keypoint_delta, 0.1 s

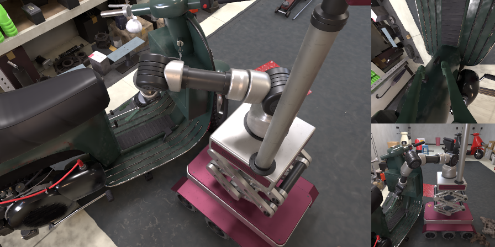R -306 1089 842, -59 79 17, 51 53 -68, 45. Camera 1613, 0 81 58, 100 0 0

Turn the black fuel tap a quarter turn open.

R498559510472472487460476481
